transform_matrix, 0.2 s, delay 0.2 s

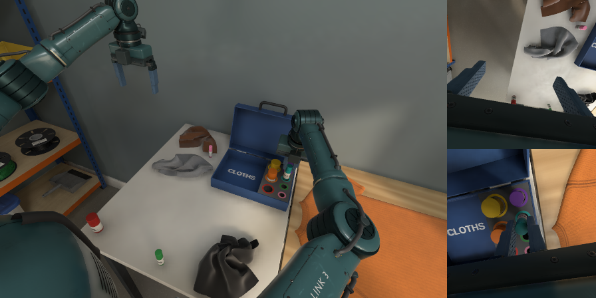R 656 -281 101, 20 0 -98, 0 -100 0, 19. L 595 229 309, 0 0 -100, 0 -100 0, 110. Base. Camera 78 -235 605, 73 24 -64, 35 -93 5
right matrix: 0.979 -0.004 0.205 0.656 -0.004 -1.000 0.000 -0.281 0.205 0.000 -0.979 0.101; gripper: 0.019
left matrix: 1.000 0.000 0.000 0.595 0.000 -1.000 0.000 0.229 0.000 0.000 -1.000 0.309; gripper: 0.110
base: 0.000 0.000 0.000

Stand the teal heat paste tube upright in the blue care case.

right matrix: 0.979 -0.004 0.205 0.656 -0.004 -1.000 -0.001 -0.282 0.205 0.000 -0.979 0.090; gripper: 0.015
left matrix: 1.000 0.000 0.000 0.594 0.000 -1.000 0.000 0.229 0.000 0.000 -1.000 0.309
